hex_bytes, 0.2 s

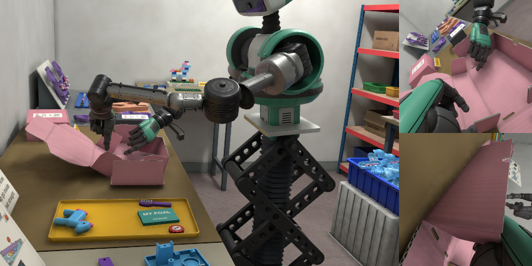R -230 460 1503, -82 57 0, 4 5 -100, 53, tips 15 -1 124, 15 91 126, 6 43 74, -10 40 66, -21 40 59. L -259 378 1265, -1 100 7, 14 7 -99, 14, tips 15 -26 124, 15 -66 125, 7 -44 73, -10 -40 65, -21 -39 59. Base. Camera 495, 2 25 97, 100 -6 0

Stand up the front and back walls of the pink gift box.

8008068038008008008007F782B8008008008008008008008008008008008008007FF8069757EE810817DF58067DF7F58068277F5800800800800800800800800800800800800
